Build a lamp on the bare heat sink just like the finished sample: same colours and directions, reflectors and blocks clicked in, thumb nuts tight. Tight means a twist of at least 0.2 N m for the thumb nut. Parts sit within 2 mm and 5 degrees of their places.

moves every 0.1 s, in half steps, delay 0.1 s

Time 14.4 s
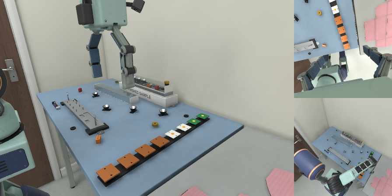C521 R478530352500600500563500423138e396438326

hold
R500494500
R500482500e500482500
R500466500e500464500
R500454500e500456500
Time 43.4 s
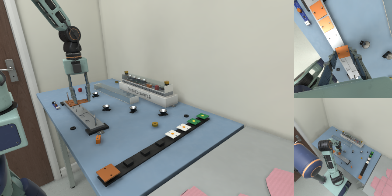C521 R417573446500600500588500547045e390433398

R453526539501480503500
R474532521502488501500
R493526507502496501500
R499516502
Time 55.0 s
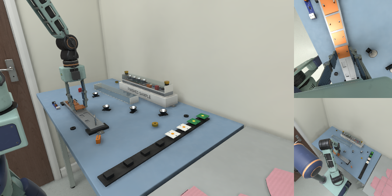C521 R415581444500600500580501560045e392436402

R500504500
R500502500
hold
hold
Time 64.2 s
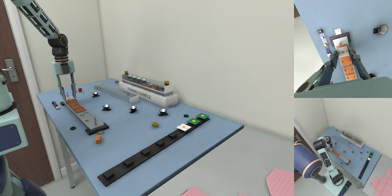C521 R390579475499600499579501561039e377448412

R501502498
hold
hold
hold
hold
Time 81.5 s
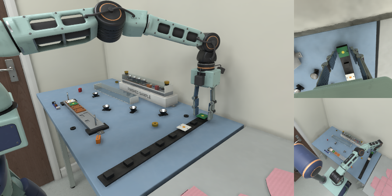C521 R554585418500600501567501426054e471495395

R500500500499500502474
hold
hold
hold
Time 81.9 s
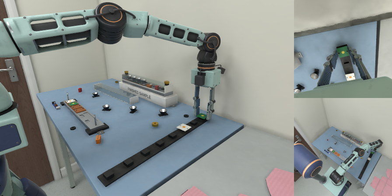C521 R554586418499600501567501426039e472496394

hold
hold
hold
hold
R500486500
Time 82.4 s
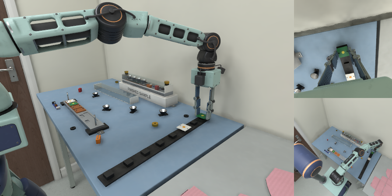C521 R554585418499600501567501426039e472496394

R497470501
R480458506500494500500e472454525
R457458510498488499500e455430540
R431464517498480499500e436414547
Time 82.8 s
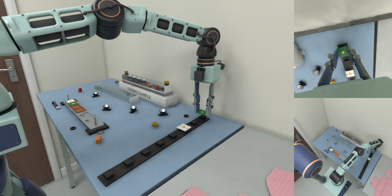C521 R553580419499600501569502427039e470491397

R410480520499474502500e425416544
R398490524499472502500e423422541
R395496525499472502500e427432531
R395500525498470503500
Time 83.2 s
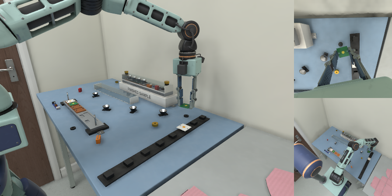C521 R532575424500600501582501443039e450468408

R397500526498470503500
R397500526499470502500
R394498526499470502500
R397498526499470502500
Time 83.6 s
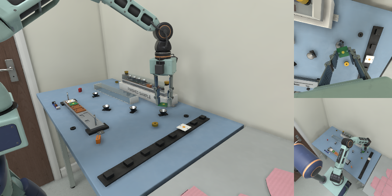C521 R512574429500600501592500461039e438458409

R397500526499470502500e436462503
R397500526499470502500
R397498526499470502500
R398498524499470502500
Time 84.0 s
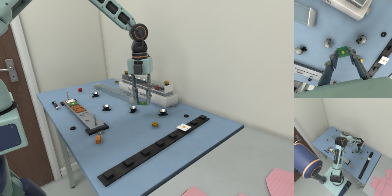C521 R489574434500600501598500483039e424448409

R394498526499470502500
R397498526500472500500
R397500526500470500500e444478490
R396498527499470502500e446482491
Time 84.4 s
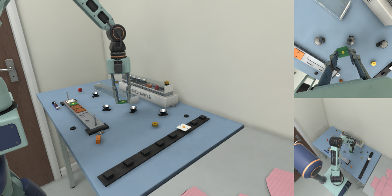C521 R466573440500600500600500505039e412441406

R396498527499470502500e450484489
R397498526499470502500e453486488
R397498526499470502500e456488488
R397500526499470502500e456490488
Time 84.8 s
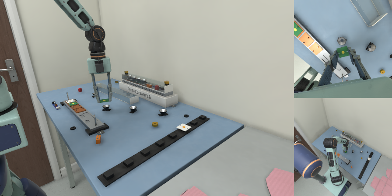C521 R440573446500600500595500531039e398437403

R397500526502470501500e457492489
R400498525502472501500
R405500524500472500500
R419514521499476502500
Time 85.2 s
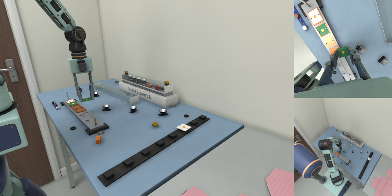C521 R420573451500600500587500549039e390436401

R441528517501484503500
R468532508501492503500
R489526502
R497516501
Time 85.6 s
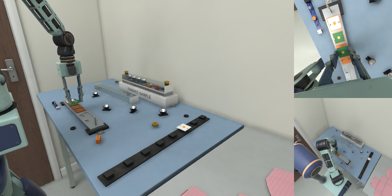C521 R407578455499600499580501560039e386438404

R500508500
hold
hold
hold
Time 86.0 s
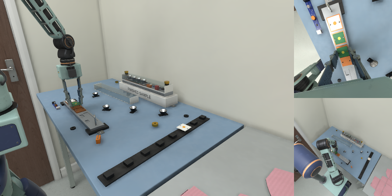C521 R406580455499600500580501560039e386439405

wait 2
R500504500501498498500
R500508500
R500510500
R502510501
hold
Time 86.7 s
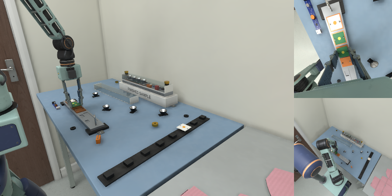C521 R406581454500600500579500561039e386440406

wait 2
R500500500
R500502500
hold
R500502500500500500511
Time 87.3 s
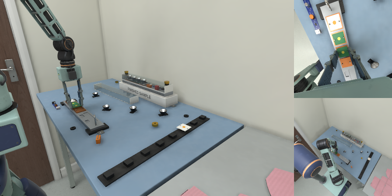C521 R407582454500600500580500561039e386440407

hold
hold
hold
R500498500
R500486500
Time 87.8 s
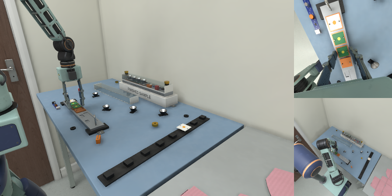C521 R407583454500600500580500561050e386440407

R504470498500502500504
R525460488500508500500e500480474
R549456477500516500500
R577468462500528500500
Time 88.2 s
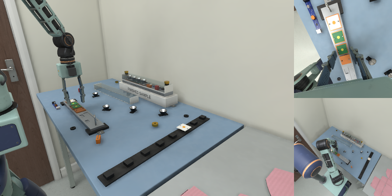C521 R409577454500600500581500559054e386437403

R602484450497536501500
R614494446497538501500
R612500446500538500500
R613500448501540498500e544504505
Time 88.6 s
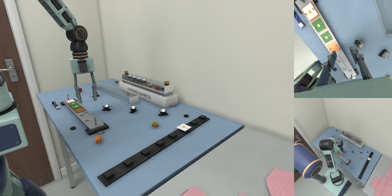C521 R432572442499600500594501534054e398434399

R614500446498540499500e544508510
R614502446498540499500e549512509
R614502446501538498500e554514509
R612500446501538498500e554518509
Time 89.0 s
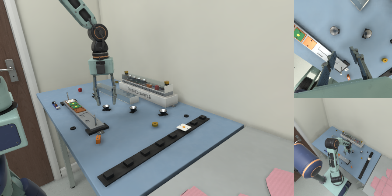C521 R458572431499600500600501504054e409436401

R614500446498540499500
R613500448498538499500
R614500446501540498500
R612500446501540498500
